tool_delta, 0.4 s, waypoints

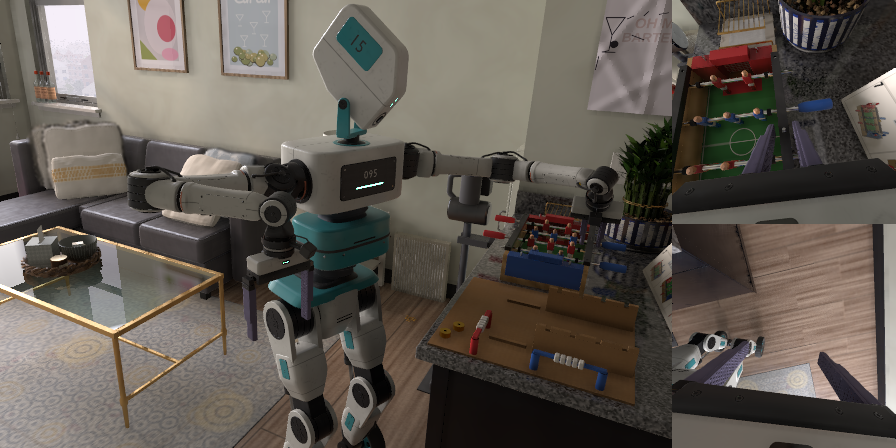R -108 577 972, 0 100 0, -76 0 -65, 128. L 788 557 1454, 25 85 46, 89 -1 -46, 32. Base. Camera 655, 1 34 94, 100 -2 0

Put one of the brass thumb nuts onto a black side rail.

R501500500 L498492452500500500500 B500500500
